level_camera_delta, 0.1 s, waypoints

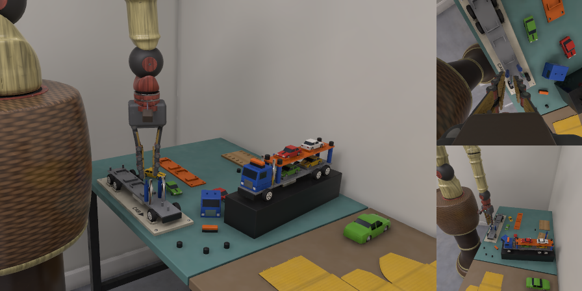R -164 439 1059, 1 100 1, 98 -1 21, 20. Base. Camera 573, 1 33 94, 100 -4 0

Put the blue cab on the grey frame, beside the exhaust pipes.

R516484499500501501500 B500500500
